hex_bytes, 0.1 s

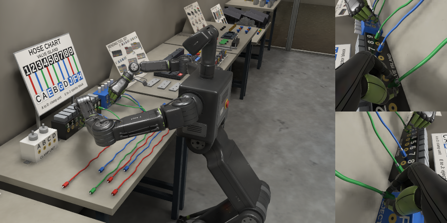R -261 904 2007, -39 91 15, -43 -4 -90, 2, tips 12 35 124, 17 58 126, 6 45 62, -10 43 56, -22 42 51. L -375 902 1718, -44 88 19, -33 4 -94, 2, tips 12 -35 124, 16 -59 126, 7 -45 62, -10 -43 56, -22 -42 51. Base. Camera 1804, 2 43 90, 100 -5 0

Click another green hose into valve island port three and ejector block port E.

8017FF80D811803826FE78008008008008008008008008008008008008008008008028098127F87FF7F4FFF800800800800800800800800800800800800800800800800800800
